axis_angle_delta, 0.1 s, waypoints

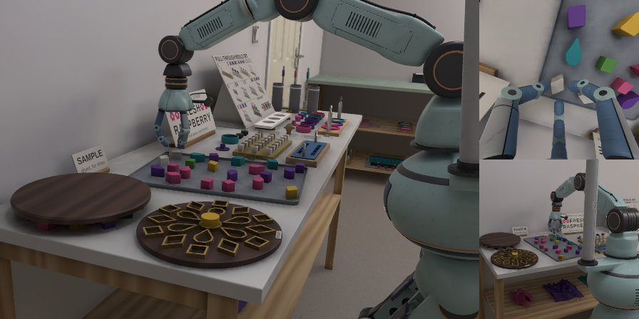R 641 67 53, -1 0 -100, -6 100 1, 34, tips 0 -25 147, 21 12 147, -22 12 147. Base. Camera -58 1112 365, 41 -87 -27, -89 -44 5

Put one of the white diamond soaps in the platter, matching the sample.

position: 0.1 -0.2 -0.3; rotation: -0.39 -0.73 0.56 0.8; thumb: 0.0 0.0 0.0; index: 0.0 0.0 0.0; middle: 0.0 0.0 0.0
base: 0.0 0.0 0.0
